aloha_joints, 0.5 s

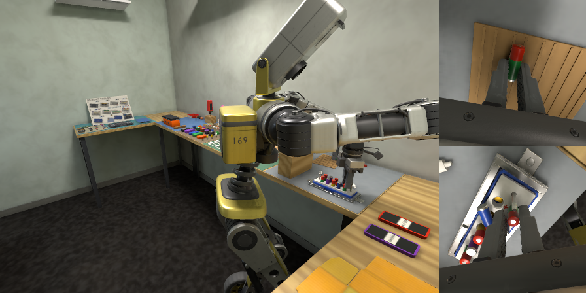R joints 97 9 -112 100 -87 68 -79, 371 13 55, 0 -1 -100, -21 -98 1, 16. L joints 90 46 -115 67 -79 67 -31, 528 358 18, 0 0 -100, -76 -65 0, 12. Torso joints 393. Base. Camera -160 -718 498, 4 94 -33, 100 -6 -4
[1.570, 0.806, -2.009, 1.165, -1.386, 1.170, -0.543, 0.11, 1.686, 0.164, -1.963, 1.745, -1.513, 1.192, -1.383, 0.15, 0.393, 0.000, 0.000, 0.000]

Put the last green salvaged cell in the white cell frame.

[1.583, 0.811, -2.008, 1.175, -1.387, 1.182, -0.539, 0.00, 1.714, 0.206, -1.909, 1.750, -1.445, 1.221, -1.424, 0.24, 0.393, 0.000, 0.000, 0.000]
